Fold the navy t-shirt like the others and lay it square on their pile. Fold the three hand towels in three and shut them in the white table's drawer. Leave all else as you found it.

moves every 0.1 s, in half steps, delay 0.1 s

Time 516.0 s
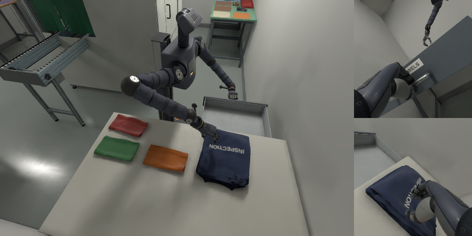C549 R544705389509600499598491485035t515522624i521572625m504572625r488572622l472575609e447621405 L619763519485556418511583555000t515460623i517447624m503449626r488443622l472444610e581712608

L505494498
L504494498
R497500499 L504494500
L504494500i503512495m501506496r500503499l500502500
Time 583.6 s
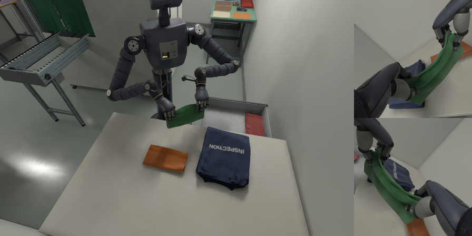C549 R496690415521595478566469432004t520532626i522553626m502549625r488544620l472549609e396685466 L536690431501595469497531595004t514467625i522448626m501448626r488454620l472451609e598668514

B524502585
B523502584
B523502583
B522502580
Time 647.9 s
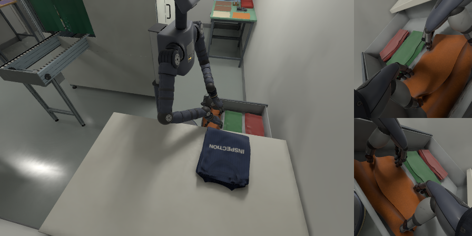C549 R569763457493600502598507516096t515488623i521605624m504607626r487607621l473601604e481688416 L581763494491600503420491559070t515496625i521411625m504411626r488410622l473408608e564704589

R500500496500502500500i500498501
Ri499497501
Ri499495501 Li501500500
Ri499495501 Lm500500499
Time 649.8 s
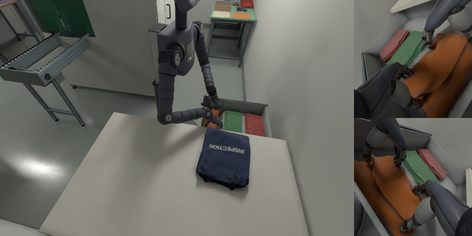C549 R569763456493600502599507515096t515488623i521597626m504607626r487607621l473602604e481688415 L581763494491600503420491559079t515500625i521406626m504407626r488406622l473405607e564704589

L495500502i500489498m500484498r500492499l499493496
R500500500 L495498502i500493496m500491498
L495498502500498500500r500499500
Ri500501500 L493500503i501499500m500504501
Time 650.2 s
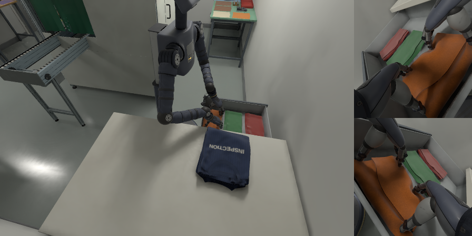C549 R569763456493600502599507515096t516488623i521597626m504607626r487607621l473602603e481688415 L580763495491600503419491558096t515511623i521393624m504387623r488394621l472399604e563704589

L492500501501498502500i500501501m500507502
L493500503501498502500i500502501m500507502
R500500500 L495498502501498502500
Ri500501499 L495498502
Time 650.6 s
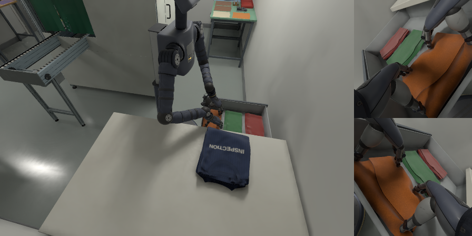C549 R569763456493600502599507515096t515488623i521598626m504607626r487607621l473602603e481688415 L578763496490599503418490557096t515511623i521395624m504393625r488394622l472399604e562704589

hold
Lm500501500
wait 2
Ri500499501
Ri500498501
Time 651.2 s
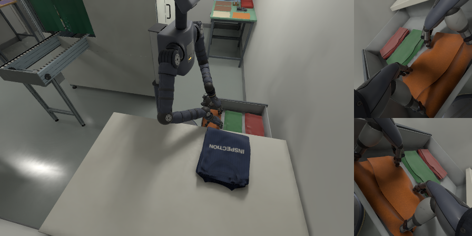C549 R569763456493600502599507515096t515488623i521599625m504607626r487607621l472603603e481688415 L578762496489599503418489557096t515511623i521395624m504394625r488394622l472399604e562705589

Ri500497501
R500498500
R500494500 L500494500
R500488500 L500488500
R502480499i500501500 L503480501
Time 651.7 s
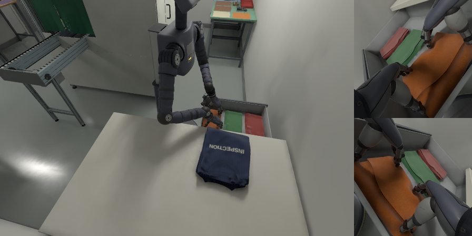C549 R569763456493600502599507515096t515488623i521597626m504607626r487607621l472603603e481688415 L578762496489599503418489557096t515511623i521395624m504394625r488394622l472399604e562705589

R504474498i500507499 L503476501
R504470498i501508498 L504470498
R504466500i500506498 L504466498
R504462500 L506460499
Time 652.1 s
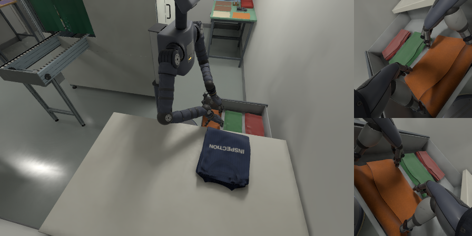C549 R569758456493600502599507515096t515488623i521602625m504606626r487607621l472603603e481687414 L578757496489599503418489557096t515511623i521395624m504394625r488394622l472399604e562704590

R508454499i500503499 L508454499e518494496
R512444497 L512444497e524494494
R514436496 L514436496e524494489
R515430495 L515430495e522494486
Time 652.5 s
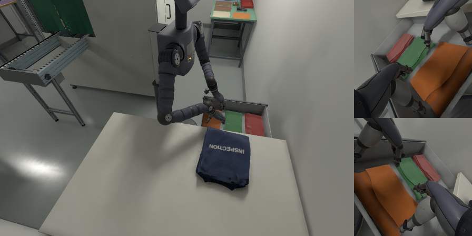C549 R571748455493600502599507515096t515488623i521604625m504606626r487607621l472603603e482684411 L580747495490599503418490557096t515511623i521395624m504394625r488394622l472399604e566703589

R514436496 L514436496e521492484
R508464499 L508464499
R503490501 L502490499
hold
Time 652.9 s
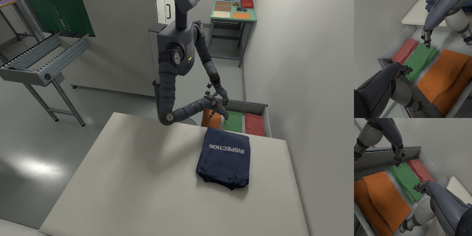C549 R574736454493600502599507515096t515488623i521605624m504606626r487607621l472603603e484681408 L582735495489599503418490557096t515511623i521395624m504394625r488394622l472399604e570702586

hold
L495504498499502498500t500490501i500506501m500507500r500507500l500507503
L492510497498506495500t500484501i500511501m500512500r500512500l500511505
L488514497498508495500i500513501m500512500r500512500l500512504
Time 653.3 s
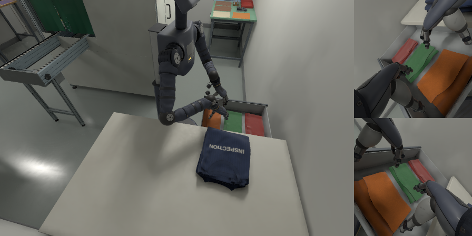C549 R574736455493600502599507515096t515488623i521605624m504606626r487607621l472603603e485681408 L582735494490599503419491558091t515505624i521399625m504399625r488399622l473405607e570702586

L488514497496508495500t500489500i500511500m500512500r500512500l500513501
L489514496496508495500t500487500i500511500m500512500r500512500l500511500
L490514498498508495500t500486500i500510500m500512500r500512500l500510499
L490514498498508495500t500489500i500510500m500512500r500512500l500504500
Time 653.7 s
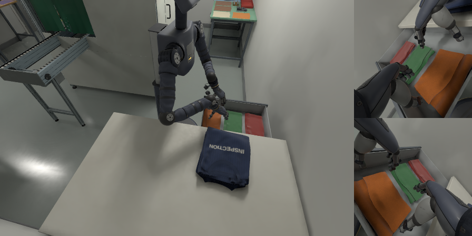C549 R574736455493600502599507515096t515488623i521605624m504606626r487607621l472603603e485681408 L580739493494600501422495563058t515488625i521415626m504415625r488415622l473421609e568702588

L490516498498508495500t500491500i500511500m500512500r500512500l500504500
L490516498497508493500t500498500i500507500m500505500r500505500l500503500
L490516498497508493500t500497500i500506500m500505500r500504500
L490516498498508495500i500503499m500501499r500502500
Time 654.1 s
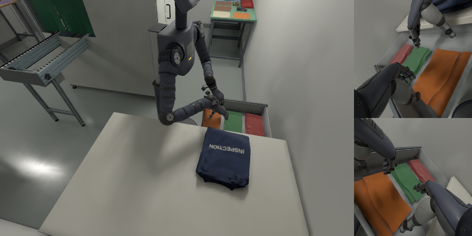C549 R574736455493600502599507515096t515488623i521605624m504606626r487607621l472603603e485681408 L578741493498600500425499567037t515479625i521426626m504427625r488427622l473426609e567702590

L490516498496508495500t501490498i500506499m500504499
L491516500496508495500t501497500i500503500m500501500
L491516500498508495500t501493499i500505500m500502500
L491516500t500504501i500498501m500500501
